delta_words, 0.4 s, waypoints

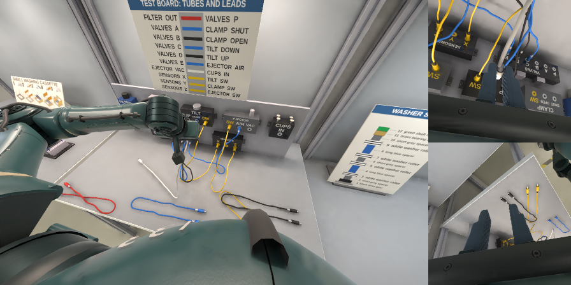R 482 309 29, -28 92 27, -69 1 -73, 28. L -95 342 363, 5 84 55, -100 0 8, 10. Base. Head 15 45. Camera 590, 0 71 71, 100 0 0

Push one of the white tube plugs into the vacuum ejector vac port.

R right 0 tipaway 0 L right 157 down 10 near 18 tipaway 1 cw 6 close 10 B500500500
